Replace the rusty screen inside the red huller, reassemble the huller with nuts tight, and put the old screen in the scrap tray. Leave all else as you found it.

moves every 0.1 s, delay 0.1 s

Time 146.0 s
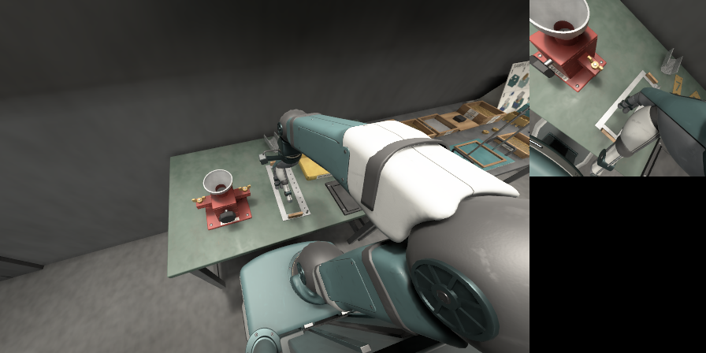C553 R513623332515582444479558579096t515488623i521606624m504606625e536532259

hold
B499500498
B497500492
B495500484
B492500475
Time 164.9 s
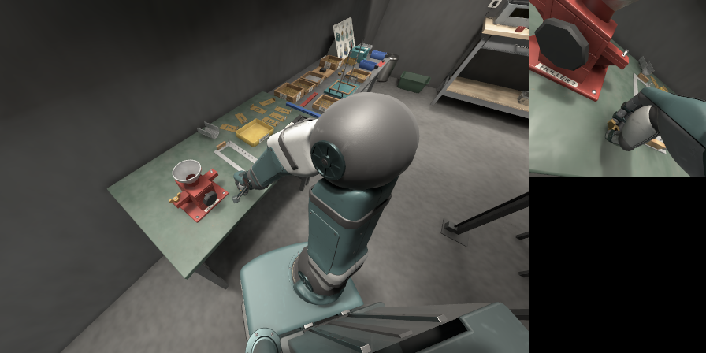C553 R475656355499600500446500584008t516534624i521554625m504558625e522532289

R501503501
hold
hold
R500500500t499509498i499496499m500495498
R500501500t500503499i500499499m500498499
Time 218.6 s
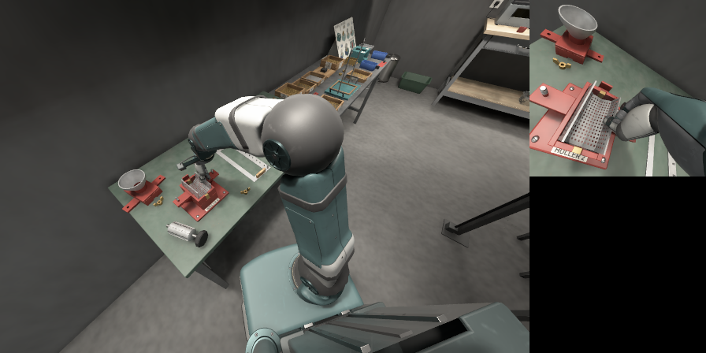C553 R440639357511596474442527577000t533550619i521546621m504546618e509537297

Rt504495502i499499499
Rt518491500i499498498
Rt518488501i499497497
Rt518491498i500498497
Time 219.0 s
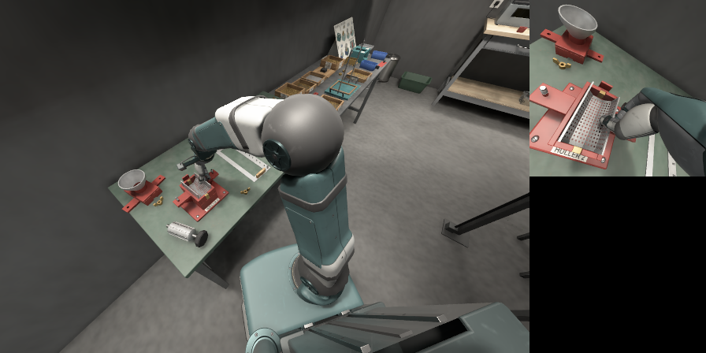C553 R440639357510596474442527577000t544544620i520545619m504546618e509537297

Rt513501495i500501500
Rt505504497i500502502
Rt499504499
Rt496502501
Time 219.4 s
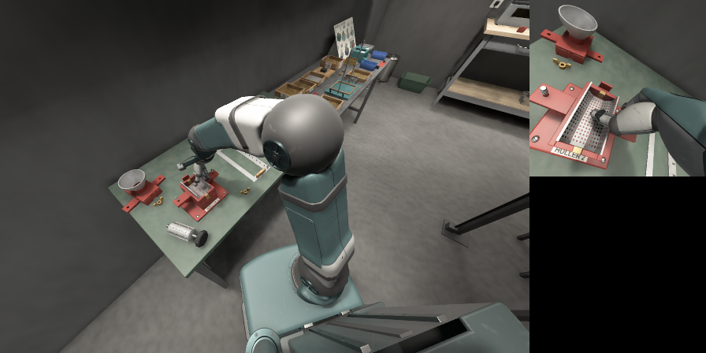C553 R440639357510596474442527577000t558542616i520545619m504546618e509537297

Rt497501501
Rt498501501
hold
Rt499500500
hold
R501498501
R502495502500501500500
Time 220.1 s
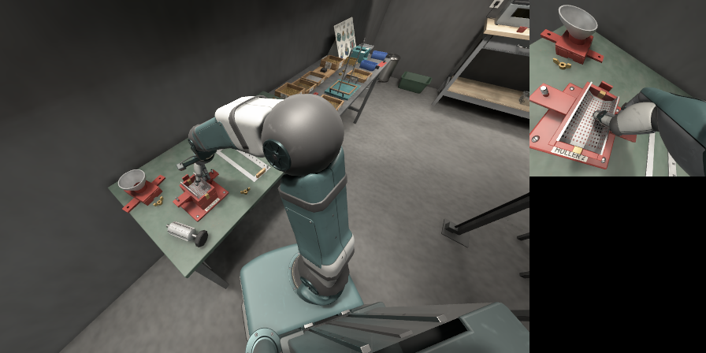C553 R440639357510596474442527577000t554544618i520545619m504546618e509537297

R501486501
R499477497500499500500
R492473487501494500500
R486474476503490501500
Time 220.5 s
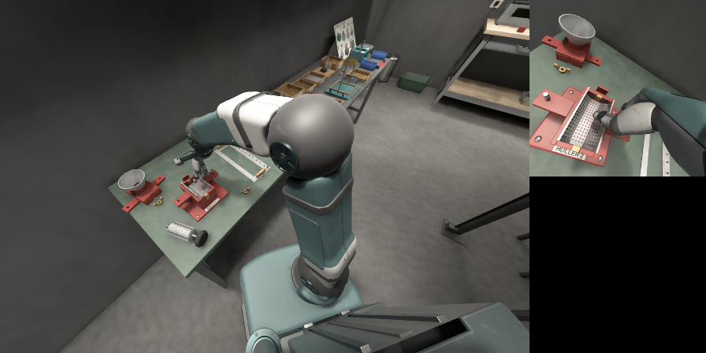C553 R440632357511596475441526577000t554543618i520545619m504546618e511536295

R481480465504487502500
R480486458505484502500
R480493454505483502500
R481498453505483503500
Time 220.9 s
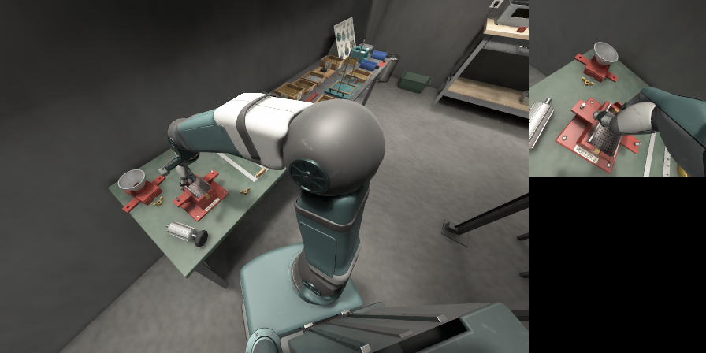C553 R432625343512598484426520564000t554543618i520545619m504546618e515533288

R482504452505483503500
R484508451505483503500
R487514453504484503500
R490519455504485503500
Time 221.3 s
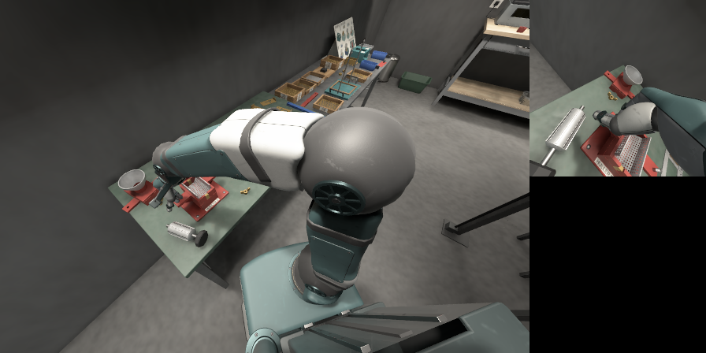C553 R426627324511599494412513545000t554543618i520545619m504546618e518532282

R493521465503489503500
R496518476502493502500
R498511487501496501500
hold
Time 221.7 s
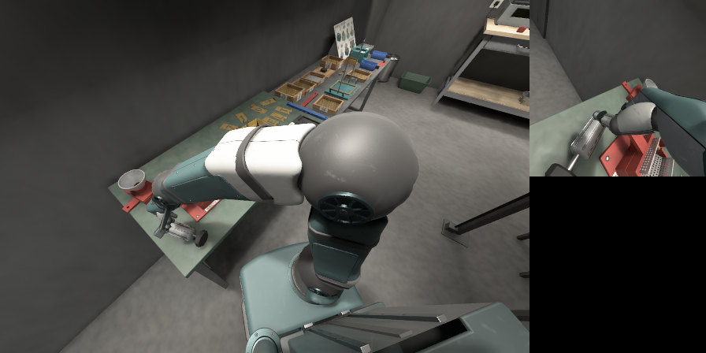C553 R424635312508600500406508532000t554543618i520545619m504546618e517532281

hold
hold
R499506499499501500500t488495504i501518506m500517507
R498512499t466477507i501530506m500529507
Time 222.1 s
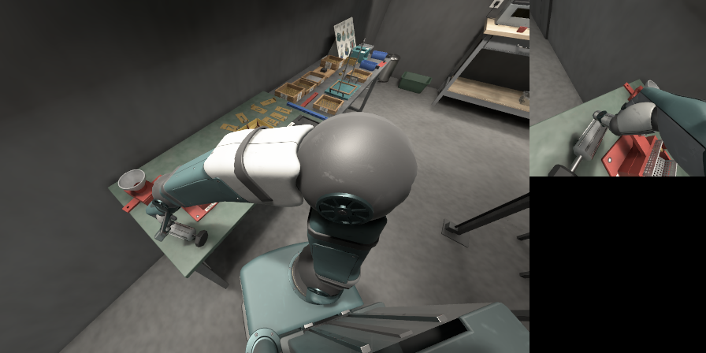C553 R423635312508600500405508532000t553543618i520546620m504547619e517532280

R498516499t467465506i501537504m500532505
R498517499t478459502i501537501m500537501
R499522499499501501500t489465499i500530500m500532501
R499526499t495477498m500524500
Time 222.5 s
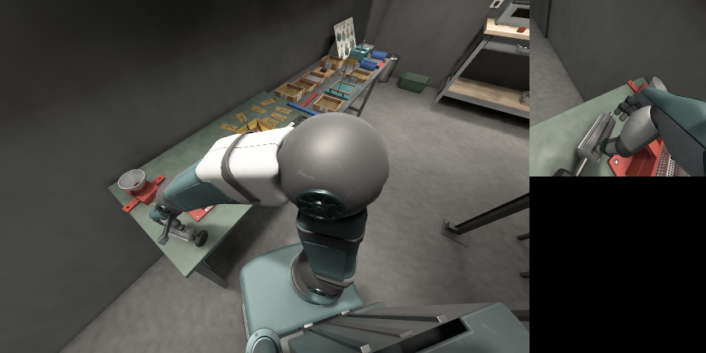C553 R422642311508600499406508532071t519504625i521591626m504589626e513533282

R500525499i500510498m500511499
R500520500500500500500i500504499
R500511500
R500504500
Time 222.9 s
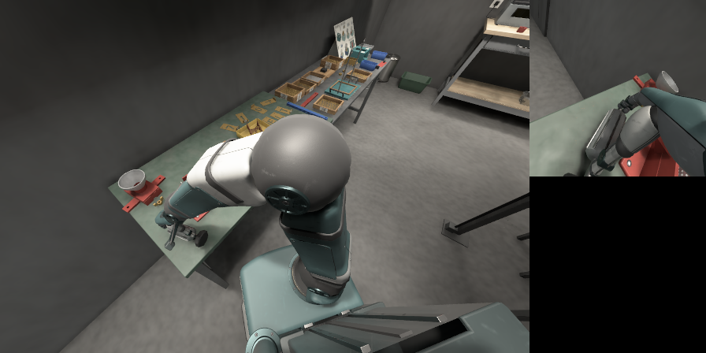C553 R422652311507600498406508533096t515488623i521606624m504606625e506535284

hold
hold
R500501500t500510501i500495501m500494500
Rt500515501i500489501m500488500
R500501500t500508501i500487501m500488500
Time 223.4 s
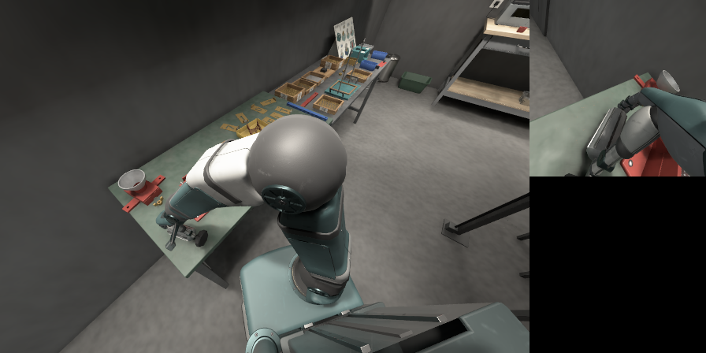C553 R422652311507600498406508533096t515488623i521605624m504606625e505535285

Rt500511502i499492502m501498501
Rt501533501i499481503m501490501
Rt502556494i498467501m501484500
Rt503562490i498460500m501479499
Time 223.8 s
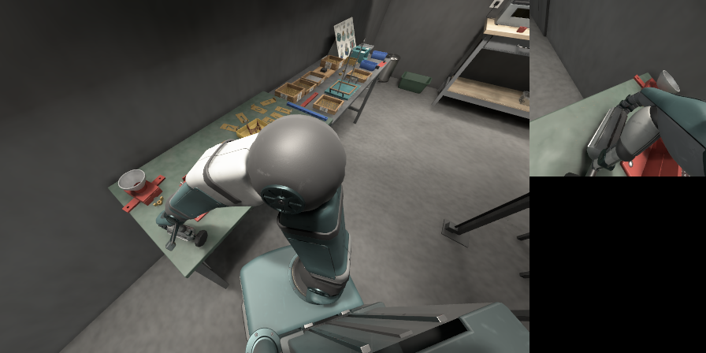C553 R422652311507600498406507533091t516494624i522599625m503600625e505535285

Rt504561489i498459499m501478499
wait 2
R501500500
R501497500
R500489500
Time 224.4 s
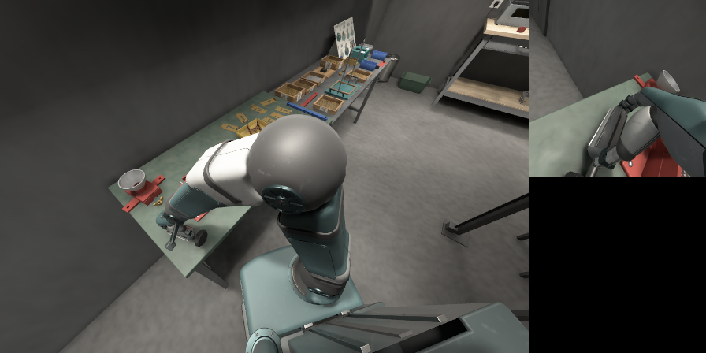C553 R422652311508600498406508533088t515497624i522600625m503600625e506535285

R500477501
R500463504500501500500
R501452508500502500500
R501449515500504501500
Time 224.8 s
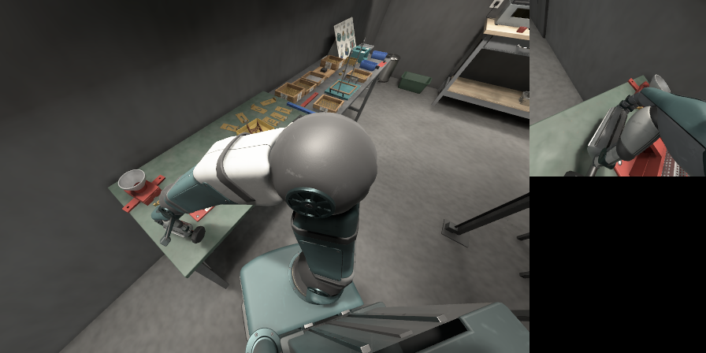C553 R422642312507600498406507534088t516497624i522600625m503600625e511534283

R503452523500506501500
R505460532500508501500
R507467540500509501500
R510478546501511501500
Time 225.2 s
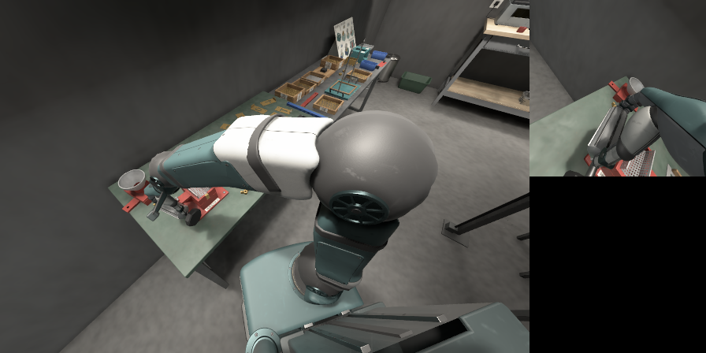C553 R424624322505600498410506543088t516497624i522600625m503600625e520532280

R513487549501511501500
R515499549501511501500
R516508545501511501500
R513513535501508501500
